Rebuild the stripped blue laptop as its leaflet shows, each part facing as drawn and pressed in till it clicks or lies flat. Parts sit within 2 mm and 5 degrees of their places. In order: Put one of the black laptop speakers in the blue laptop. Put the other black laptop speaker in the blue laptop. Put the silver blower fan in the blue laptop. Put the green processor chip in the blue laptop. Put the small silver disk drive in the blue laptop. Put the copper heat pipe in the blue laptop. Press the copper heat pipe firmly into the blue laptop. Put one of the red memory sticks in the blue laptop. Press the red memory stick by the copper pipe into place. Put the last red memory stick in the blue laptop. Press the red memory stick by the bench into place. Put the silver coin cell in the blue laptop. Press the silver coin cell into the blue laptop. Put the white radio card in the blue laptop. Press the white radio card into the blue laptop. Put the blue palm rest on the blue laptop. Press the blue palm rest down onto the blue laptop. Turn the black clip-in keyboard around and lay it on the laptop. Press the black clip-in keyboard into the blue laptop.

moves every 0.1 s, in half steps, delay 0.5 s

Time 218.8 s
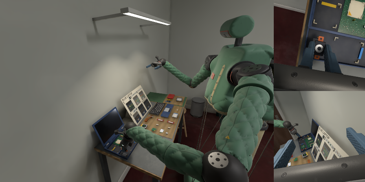C522 R531575589427514433432498573110e673642627 L463682412470594516546500589021e557594309

L500502498500502500500
L500508498
L502510498
L502510498
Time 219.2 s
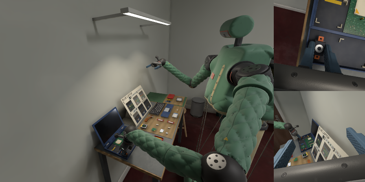C522 R531575589427514433432498573110e673642627 L463686412470594516546500589021e557596310

L502510498
L502510498
L502506498
hold
